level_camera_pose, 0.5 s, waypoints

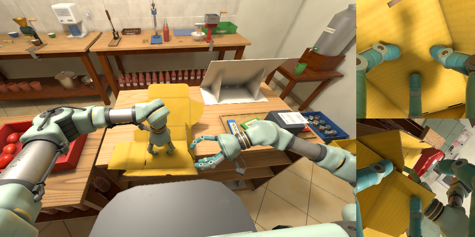R 73 455 231, -88 45 -14, -44 -89 -7, 66, tips 0 -41 147, 36 21 147, -35 20 147. L -74 548 320, 0 100 0, -8 0 100, 45, tips 0 30 147, 27 -16 146, -26 -16 147. Base. Camera 1416, 0 73 68, 100 0 0
R518614308412545486456411493066t500500500i500500500m500500500 L482637330500600500492500600045t500500500i500500500m500500500 B500500500

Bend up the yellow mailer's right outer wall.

R514615308413547487453412493067i501500500m500502500 L481641330500600500492500600060t500500501i506499503m484496504
